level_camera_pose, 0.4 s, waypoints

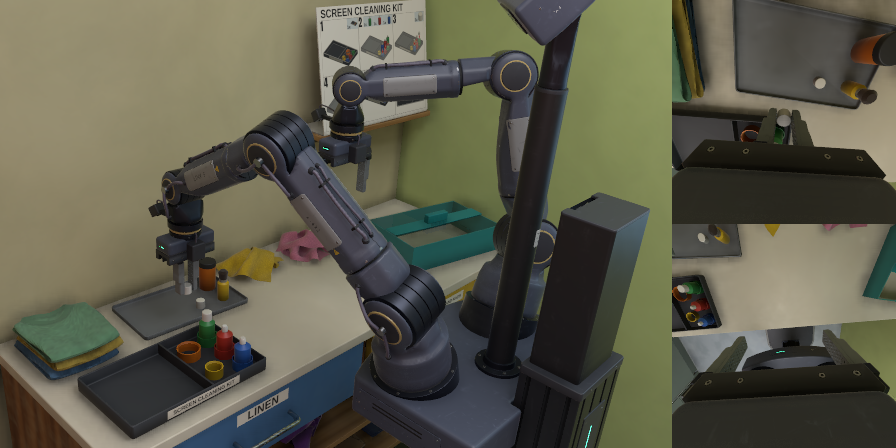R 51 562 1393, 0 100 0, 69 0 72, 110. L -258 756 1306, 0 100 0, 68 0 73, 21. Base. Camera 854, 3 41 91, 100 -7 0
R513640598500600500569500572110 L435689577500600500568500573021 B500500500

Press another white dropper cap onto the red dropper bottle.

L446685565500600499568501573000
